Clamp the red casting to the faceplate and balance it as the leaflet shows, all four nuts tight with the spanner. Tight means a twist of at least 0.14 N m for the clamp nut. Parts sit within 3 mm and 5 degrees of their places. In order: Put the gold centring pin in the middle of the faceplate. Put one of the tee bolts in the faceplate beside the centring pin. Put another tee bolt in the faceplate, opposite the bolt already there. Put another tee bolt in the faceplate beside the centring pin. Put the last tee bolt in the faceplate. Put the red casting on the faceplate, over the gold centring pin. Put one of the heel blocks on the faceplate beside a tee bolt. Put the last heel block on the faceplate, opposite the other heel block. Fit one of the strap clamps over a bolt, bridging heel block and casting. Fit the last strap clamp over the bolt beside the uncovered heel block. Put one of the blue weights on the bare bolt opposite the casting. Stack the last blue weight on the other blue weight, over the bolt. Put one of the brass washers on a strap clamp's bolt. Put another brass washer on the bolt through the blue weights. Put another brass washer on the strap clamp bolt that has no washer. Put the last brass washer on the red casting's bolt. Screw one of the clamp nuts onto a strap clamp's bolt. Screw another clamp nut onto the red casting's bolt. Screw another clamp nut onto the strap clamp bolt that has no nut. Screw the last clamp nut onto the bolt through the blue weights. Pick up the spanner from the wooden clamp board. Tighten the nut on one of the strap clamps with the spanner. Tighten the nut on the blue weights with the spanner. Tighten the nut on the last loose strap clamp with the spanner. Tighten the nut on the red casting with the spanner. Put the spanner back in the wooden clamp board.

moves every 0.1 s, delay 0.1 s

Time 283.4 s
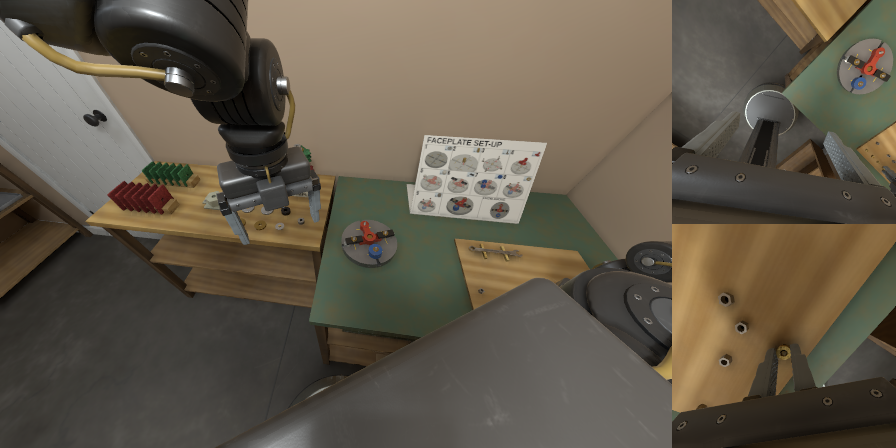C549 R652661303500600500559500419018e653553256 L478573311500600500592500540110e428482273

R496473502
R489469506e499490496
R481471512
R469478520
R458487526
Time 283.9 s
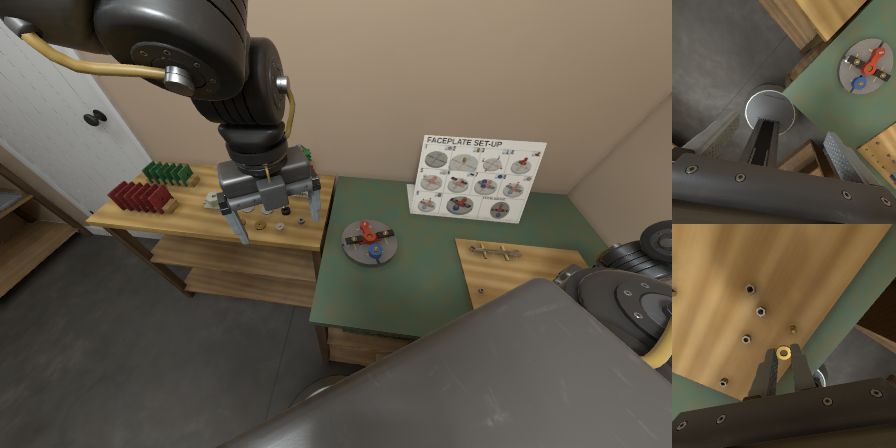C549 R648649306500600500559500419018e653548254 L478573311500600500592500540110e429482273

R451495531
R450499532e498508547
R449500532e495510551
R449500533e492509555
R449500532
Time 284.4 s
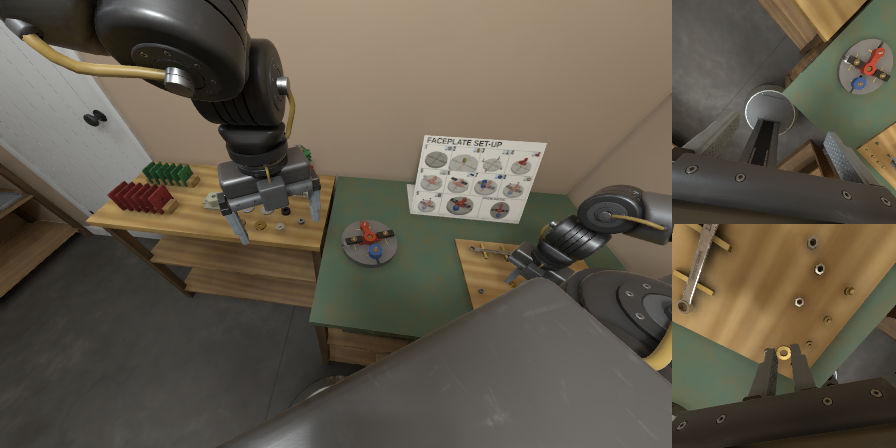C549 R623646322500600500559500419018e653550273 L478573311500600500592500540110e429482273

R449500532
R448499532
R448499533
R449500532
R449500532
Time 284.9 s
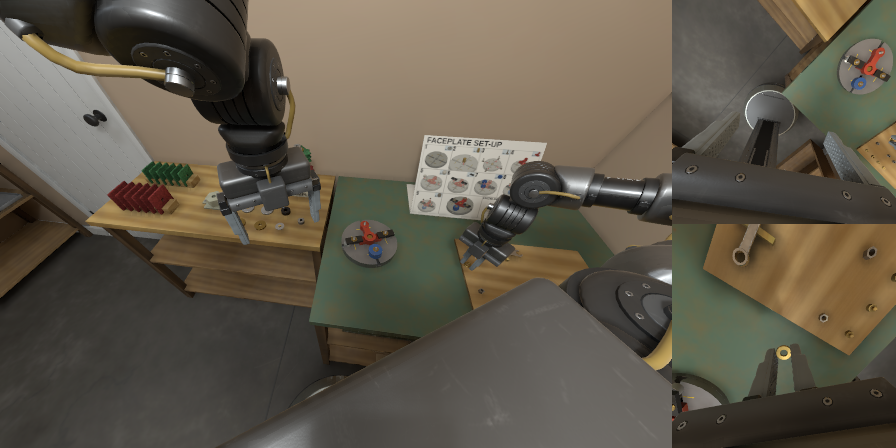C549 R597646338500600500559500419018e644553303 L478573311500600500592500540110e429482273

R448500532
R449500532e460500550
R448499533e455500548
R449499533e454501543
R448500532e453498539
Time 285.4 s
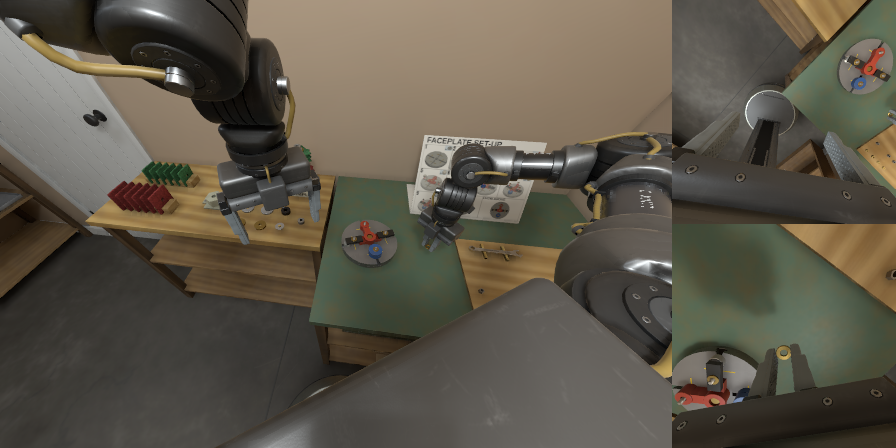C549 R575646352500600500559500419018e625555328 L478573311500600500592500540110e429482273

R449500532e449494537
R449499532e448495533
R449499532
R449499532
R449499532
